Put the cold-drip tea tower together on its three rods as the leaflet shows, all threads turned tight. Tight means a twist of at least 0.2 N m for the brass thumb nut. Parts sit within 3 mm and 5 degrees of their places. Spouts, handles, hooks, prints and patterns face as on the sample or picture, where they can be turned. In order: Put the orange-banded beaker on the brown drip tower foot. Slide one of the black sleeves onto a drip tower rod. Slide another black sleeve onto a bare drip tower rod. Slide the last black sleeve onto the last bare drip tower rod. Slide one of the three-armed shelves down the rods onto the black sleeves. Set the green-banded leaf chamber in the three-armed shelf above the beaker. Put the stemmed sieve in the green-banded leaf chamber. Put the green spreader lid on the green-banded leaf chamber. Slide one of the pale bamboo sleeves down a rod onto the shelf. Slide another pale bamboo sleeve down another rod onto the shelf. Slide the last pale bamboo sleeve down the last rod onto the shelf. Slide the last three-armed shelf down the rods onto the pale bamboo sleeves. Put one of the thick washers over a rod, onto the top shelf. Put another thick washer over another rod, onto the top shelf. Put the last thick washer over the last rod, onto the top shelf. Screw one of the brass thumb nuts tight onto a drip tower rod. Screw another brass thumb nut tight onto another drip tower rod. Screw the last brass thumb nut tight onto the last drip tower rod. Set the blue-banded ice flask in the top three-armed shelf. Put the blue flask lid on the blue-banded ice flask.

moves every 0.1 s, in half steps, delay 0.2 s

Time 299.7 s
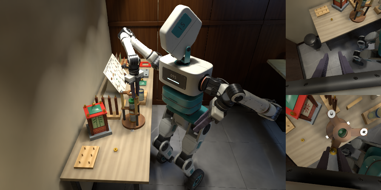C534 R481695527500600499570500571025e464612599 L560677429453587516532500595036e650660440

hold
hold
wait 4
R500500500500454500500
R500500500500408500500
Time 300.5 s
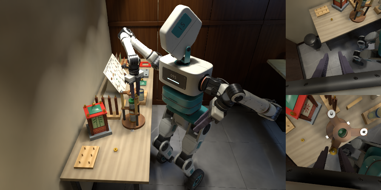C534 R481695527500600499570500571036e464612599 L560677429453587516532500595036e650660440

R500500500500390500500e480526499
R500500500500390500500
R500500500500390500500
R500500500500390500500
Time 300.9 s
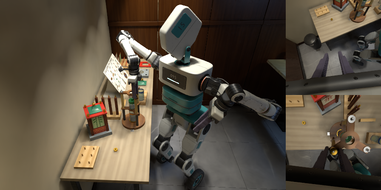C534 R481695527501600500502500600036e459618599 L560677429453587516532500595036e650660440

R500500500500390500500e484522497
R500500500500390500500
R500500500500390500500
R500500500500396500500
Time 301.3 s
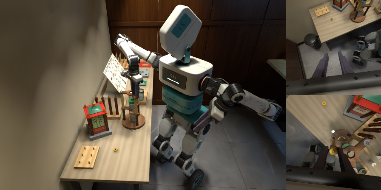C534 R481695527500600500427500569036e455624598 L560677429453587516532500595036e650660440

R500500500500436500500e496508499
R500500500500478500500
hold
R500500500500500500482
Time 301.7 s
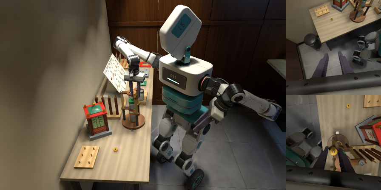C534 R481695527500600500403500525036e454626597 L560677429453587516532500595036e650661440

hold
hold
hold
hold
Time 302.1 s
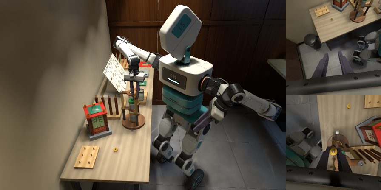C534 R481695527500600500403500525024e454626597 L560677429453587516532500595036e650660440

hold
R502500500500530500493
R502500500500558500504
R502500500500566500500
R502500500500564500500
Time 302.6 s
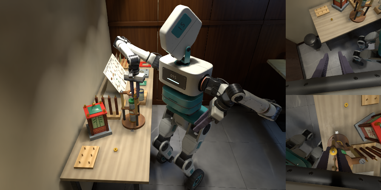C534 R481695527500600500410500544026e455625598 L560677429453587516532500595036e650660440

R500500500500562500490
R500500498498560500500e510484504
R500500498500558500500
R502500500500556500500
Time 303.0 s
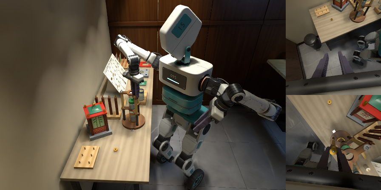C534 R481695527500600500440500580025e456623598 L560677429453587516532500595036e650660440

R502500500500558500504
R500500498500558500500
R500500498500538500500
R500500500
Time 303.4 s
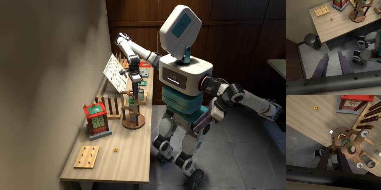C534 R481695528500600500476500597026e458620598 L560677429453587516532500595036e650660440

hold
hold
hold
hold
R500500500500502500510
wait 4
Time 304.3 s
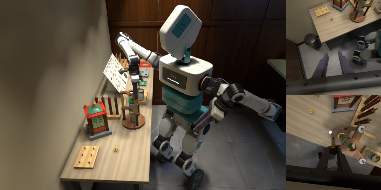C534 R481695528500600500482500598026e458620599 L560677429453587516532500595036e650660440

hold
R500500500500474500500e500502502
R500500500500430500500
R500500500500402500500
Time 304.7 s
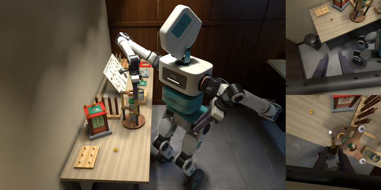C534 R481695528500600500480500598036e458620599 L560677429453587516532500595036e650660440

R498500500500392500500e484524497
R500490500500414500500
R500474500500458500500
R500466500500488500500
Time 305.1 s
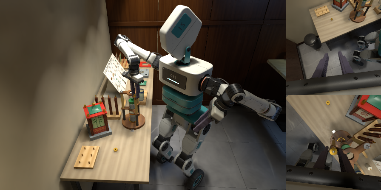C534 R481695528500600500421500562036e455624598 L560677429453587516532500595036e650660440

R500464498
R494474489500496500508
R484492473500490500500
R469516454502486500500
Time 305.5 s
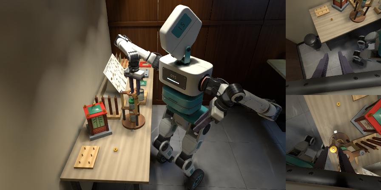C534 R480688527500600500415500552036e456623598 L560677429453587516532500595036e650660440

R457536434500482500500e492512444
R451548420500480500500e491518434
R447550418500478500500e492524430
R447550418498478500500
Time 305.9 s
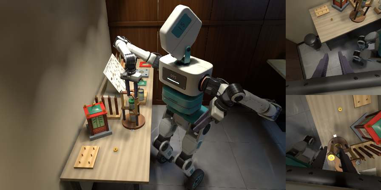C534 R473692516500600501409500541044e454626586 L560677429453587516532500595036e650660440

R448550416498478502500
R448554416498478502500
R449558418498478502500
R451564422498478502500
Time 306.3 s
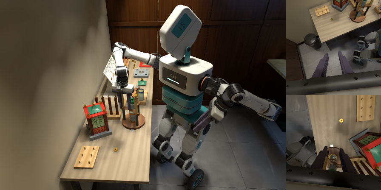C534 R462703497501600501403500526044e454633569 L560677429453587515532500595036e650660440

R454572429498476502500
R460580438498476502500
R465590445498476502500
R471598454498474502500
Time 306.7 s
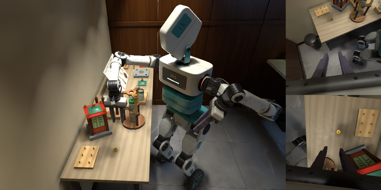C534 R452718481501600501400501508044e456645554 L560677429453587515532500595036e650660440

R480604466498474502500
R486600477498478502500
R490592488498480502500
R495572493498484502500
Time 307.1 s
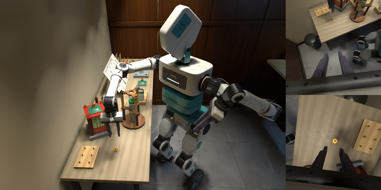C534 R447740473501600501401501490044e460660544 L560677429453587516532500595036e650660440

R498548498498490502500
R498524500
R498508500
R500502500500500500500
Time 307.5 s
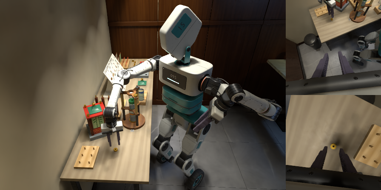C534 R446753472500600500402500479044e462667542 L560677429453587516532500595036e650660440

hold
hold
R500518500
R500536500
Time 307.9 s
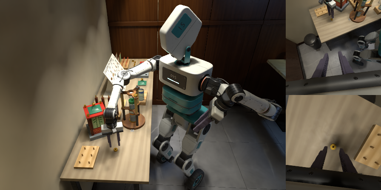C534 R446754472500600500402500479044e462667542 L560677429453587516532500595036e650660440

R502548500
R500550498
R502538498
R500520500
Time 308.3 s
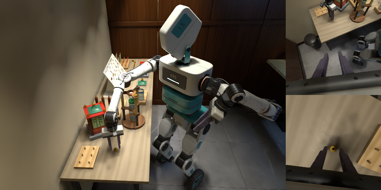C534 R446763472500600500402500479044e464673541 L560677429453587516532500595036e650660440

hold
hold
R500500500500500500466
R500500500
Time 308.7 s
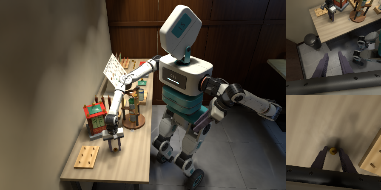C534 R446766472500600500402500479044e464674540 L560677429453587516532500595036e650660440

hold
hold
hold
hold
hold
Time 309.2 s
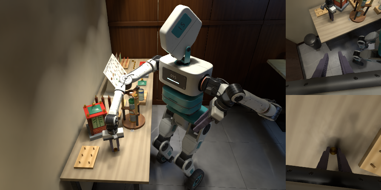C534 R446766472500600500402500479025e464674540 L560677429453587516532500595036e650660440

hold
R500490500
R500476500
R499456504
R501440508e480454519
R502422521e472438532
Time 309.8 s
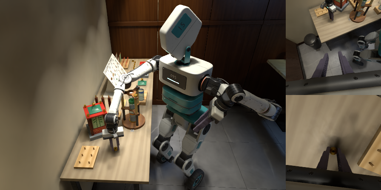C534 R446761472500600500402500479025e463671542 L560677429453587516532500595036e650660440

R504412535
R506412550
R507420562
R508426570
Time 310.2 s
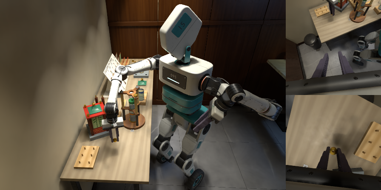C534 R447743479499600500402499479025e455657552 L560677429453587516532500595036e651660440

R509430577
R509430577
R509430577
R509432577e495458576
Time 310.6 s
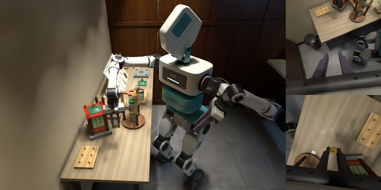C534 R448727495499600499402499479025e449646569 L560677429453587516532500595036e651660440

R509432579
R509432579
R509432577
R509432577
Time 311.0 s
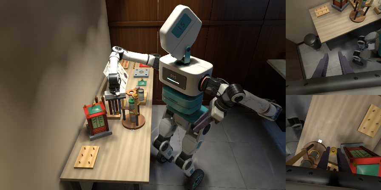C534 R450712512500600499402499479025e449638587 L560677429453587516532500595036e650660440

R509432577
R509432577
R507432576
R507432574
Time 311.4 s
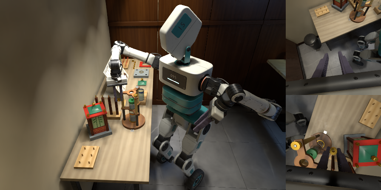C534 R452697529500600499402499480025e451635604 L560677429453587516532500595036e650660440

R508438570e521492556
R506460560
R504486547
R503512529
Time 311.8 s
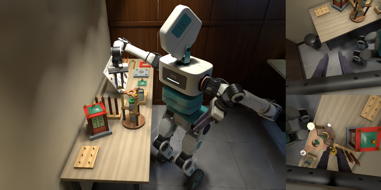C534 R454685544500600499402500479025e455635617 L560677429453587516532500595036e650661440

R502528514
R499522504
hold
hold
